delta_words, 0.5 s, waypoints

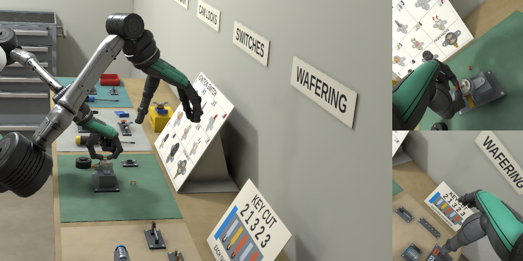R -36 402 1316, 0 100 0, 90 0 44, 96, tips 15 -12 123, 21 106 124, 4 106 125, -13 107 122, -28 104 102. L -218 696 1794, 4 100 1, -97 4 -25, 3, tips 18 -34 106, 18 -58 108, 6 -44 65, -10 -42 57, -22 -41 52. Base. Camera 762, 2 31 95, 100 -7 0

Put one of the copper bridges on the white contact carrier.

R right 0 L right 1 down 1 open 4t500503500i500497500m500500500r499500500l500500500 B500500500
